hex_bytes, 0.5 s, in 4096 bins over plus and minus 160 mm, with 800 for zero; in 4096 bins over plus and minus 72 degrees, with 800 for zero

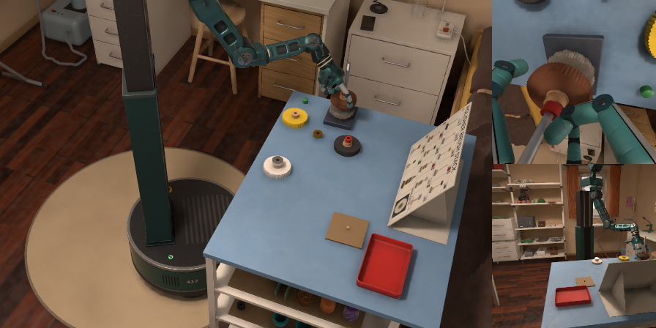R 359 1436 1810, 28 96 5, -61 14 78, 95, tips 0 -71 152, -18 -11 99, -65 38 153. Base. Camera 1545, 1 70 71, 100 -1 0

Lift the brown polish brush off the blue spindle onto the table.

82280E8958008008005BF800800800800800800800800800800800800
